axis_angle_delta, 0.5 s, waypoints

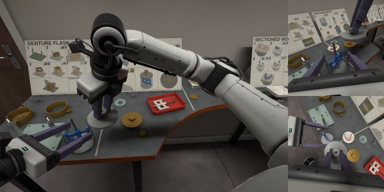R 490 -87 157, 29 15 -95, 45 -89 0, 29. L 530 8 76, 50 -78 -37, -84 -54 0, 95. Base. Head -30 37. Camera 145 -44 463, 69 -40 -60, -50 -86 0

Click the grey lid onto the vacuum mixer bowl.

right position: 3.4 8.1 3.8; rotation: -0.14 -0.97 -0.21 0.2; gripper: 0.0
left position: 0.0 0.0 0.0; gripper: 8.5
base: 0.0 0.0 0.0
